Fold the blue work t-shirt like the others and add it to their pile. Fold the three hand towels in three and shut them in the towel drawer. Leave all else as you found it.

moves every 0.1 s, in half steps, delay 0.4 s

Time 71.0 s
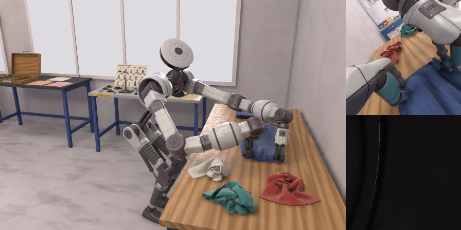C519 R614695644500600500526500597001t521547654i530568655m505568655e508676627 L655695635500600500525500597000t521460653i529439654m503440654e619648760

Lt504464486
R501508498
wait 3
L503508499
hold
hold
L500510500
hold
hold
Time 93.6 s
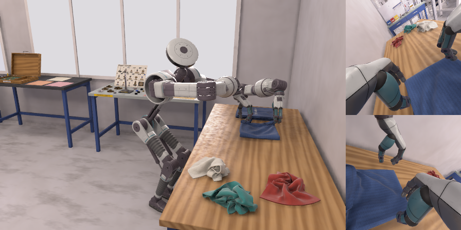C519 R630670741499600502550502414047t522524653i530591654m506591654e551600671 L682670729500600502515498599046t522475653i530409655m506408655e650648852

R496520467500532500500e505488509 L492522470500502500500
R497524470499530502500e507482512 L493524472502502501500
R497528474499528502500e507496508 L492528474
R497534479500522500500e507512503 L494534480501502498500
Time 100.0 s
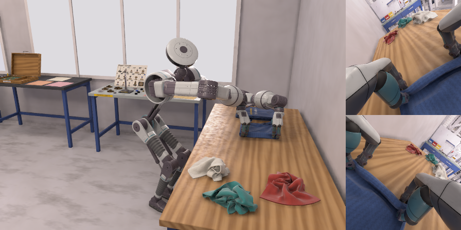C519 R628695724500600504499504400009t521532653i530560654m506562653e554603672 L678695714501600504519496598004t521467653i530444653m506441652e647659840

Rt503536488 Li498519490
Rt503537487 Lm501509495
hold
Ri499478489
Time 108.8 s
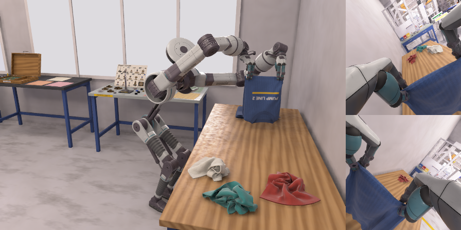C519 R642601773502598480513479403003t522537653i529560654m504560654e559542729 L693601767498598480509521597002t522464653i530441654m507441654e650625873

R519494531496482498500 L519492558497486501500
R520494529496482498500 L519494558498484499500
R520492527497482496500 L519494559496480498500
R520494527497482496500 L519494559496480498500
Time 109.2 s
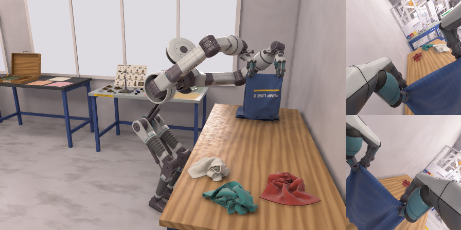C519 R646599780506597477525477406003t523537653i529560654m504560654e562545732 L698599780500597476498524597002t521464653i530441654m507441654e647625884

R523494526497480496500 L520494560496480498500
R528496526497480496500e512512503 L520494560496480498500e474496556
R529496523497480496500e519524498 L520496560496480498500e471494557
R531498523497480496500e515520501 L521498559496480498500
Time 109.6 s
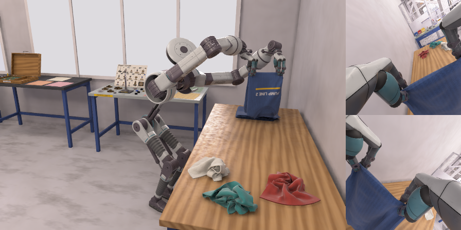C519 R651597786510597476537474411003t523537653i529560654m504560654e564546735 L702598792504596474485526595002t521464653i530441654m507441654e643625895

R532498522497480496500 L521498559496478498500
R532496522497480496500 L519496558495478497500
R532496522497480496500 L519496558494480499500
R535498521497480496500 L519498558496480498500
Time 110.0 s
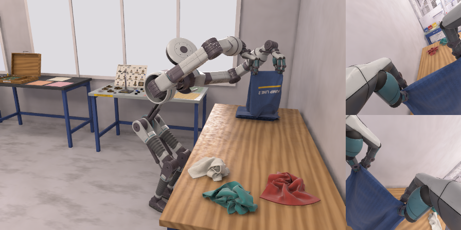C519 R658597791515596475549471418003t523537653i529561654m504560654e567549736 L707597805509596472471530591002t521464653i530441654m507440654e637625906

R539500520497480496500e516520503 L522498557496478498500
R539502520497480496500e522532495 L522500552496478498500
R542502520496478494500e517528492 L522502552497478496500
R544502519496476494500e511518496 L522500552495476496500
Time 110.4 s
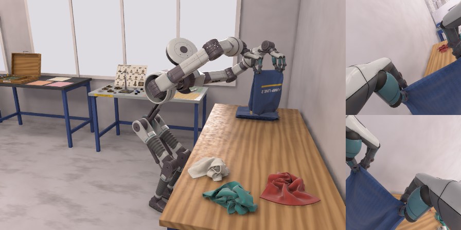C519 R665596796520595475560468427003t524537653i529561654m504560654e568551738 L712596818515594471457533584002t520463653i530441654m507440654e630624916

R546500519498476495500e511518496 L521500554495476496500
R551500517499476493500e520536490 L523500555496476494500
R557504516499476493500e524546487 L526502552496476494500
R561506515499474493500 L526504548495474496500
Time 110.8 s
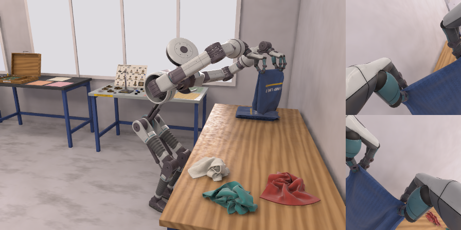C519 R675596800526593476571464439003t524537653i529561654m504559654e572556738 L718596830522593471444536574002t519463653i530441654m507440654e624622925

R562504514499474493500 L526504548495474496500
R560504513497476492500 L523502546496476494500
R559504510497476492500 L523502541498476495500
R559504510499474493500 L522502537498476495500
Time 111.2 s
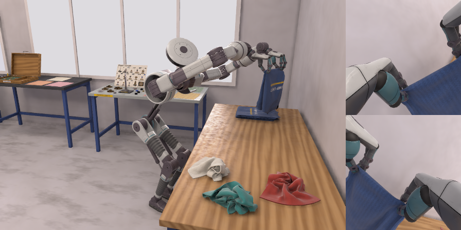C519 R686596804533592479578461451002t525537653i529561654m504559654e575562737 L723597840529592473434540563002t519463653i530441654m507440654e618621931

R561504506499474493500e511522496 L523504531495476496500
R561506506499476493500e509522500 L523506526496476494500
R557506505502476492500e511528494 L522506524499476493500
R554508503502476492500e512530493 L519506520500478496500
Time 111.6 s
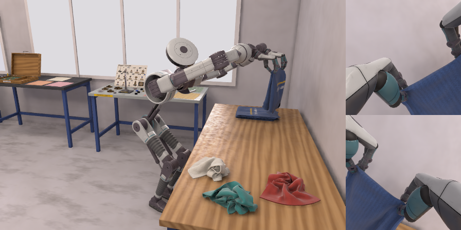C519 R699597807540590484584457467002t525538653i529561654m504559654e579568738 L729597850537590476424544548002t518463653i530441654m507440654e613619936

R549508499502480492500 L517506515500482496500
R545508499501482494500 L515508509498484495500
R538506500501484494500 L514506509498486495500t508464487
R530504501502486496500 L512506508500488496500
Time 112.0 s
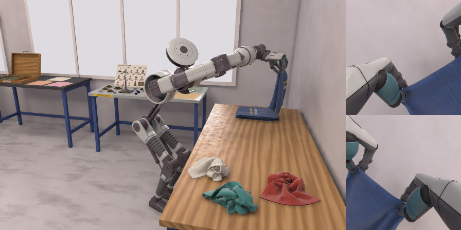C519 R713598809546588490587453483002t526538653i529561654m504559654e581574738 L734598856544588481419548533002t517463653i530441654m507440654e610618938

R524506500502490496500 L509504504501490498500
R519504498502492496500 L505504503501494498500
R514502498501494498500 L504502502501496498500
hold
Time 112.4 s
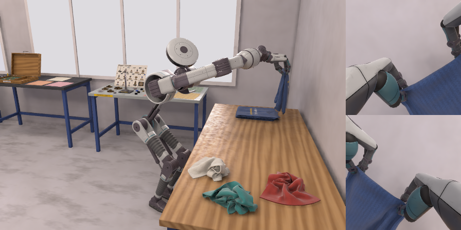C519 R723600809550587497587450495002t526538653i529561655m504559654e584581739 L738600858549586486417551522002t517462653i530441654m507439654e610618938

L500500500500498500500
hold
hold
hold
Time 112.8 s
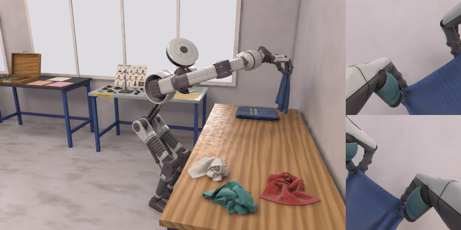C519 R726600809551586499586449498002t526538653i529561655m504559654e585583739 L739601859550586488417551520002t517462653i530441654m507439655e611618938

hold
R500500500
L499498502
hold
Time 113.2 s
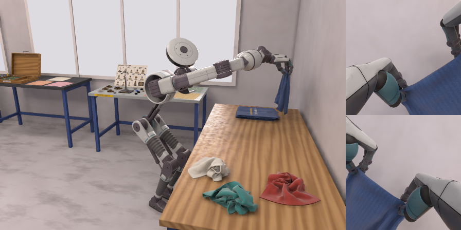C519 R726600809551586499586449498002t526538653i529561655m504559654e585583739 L739601859550586488416551519002t517462653i530441654m507439655e611618938

hold
L500500500
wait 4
R495504502 L495504502
R488510503 L488510503499500502500
R480516504 L480514504
R476522504499498502500e496496480 L475520506501500503500
R471528506498498504500 L470526508
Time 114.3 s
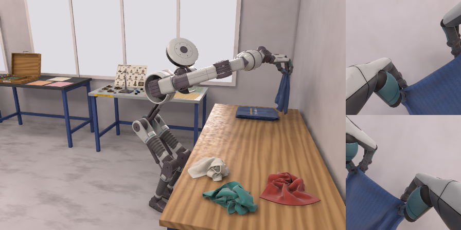C519 R726601809551586499586449498002t526538653i529561655m504559654e585583739 L739601859550586488416551519002t517462653i530441654m507439655e610618938

R465532508500500504500 L464530510500500504500
R463536509500500504500 L462532511500502504500
R463534509500500504500 L463534509502502505500
R463534509500500504500e495496482 L463532509502500505500
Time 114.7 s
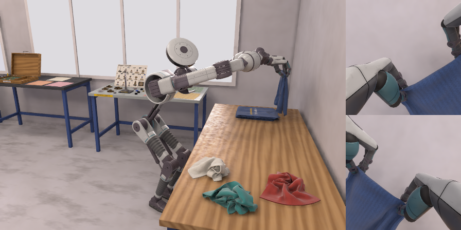C519 R721606810550586499586450499002t526538653i529561655m504558654e584583734 L734606860549586489416550519002t517462653i530441654m507439655e604614943

R463536509499500506500e496498485 L463534509499500506500e461486522
R463536509e498504486 L464534512499500506500e461486522
R464536510500502504500 L464534512
R464536510499502506500 L463536509502500505500
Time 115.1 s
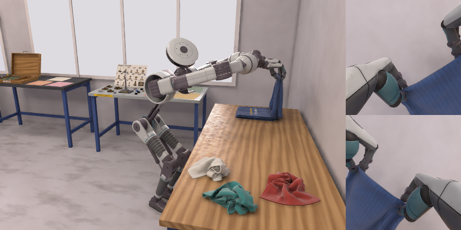C519 R712613812548588499588452499002t526538653i529561655m504558654e583584729 L725613863546588490414547520002t517462653i530441654m507439654e595608948

R464536510499500506500 L463534509502500505500
R465536508500500504500 L464536510
R465538508500500504500e498502490 L465536508500502504500
R463536509499502506500 L464536510499502506500
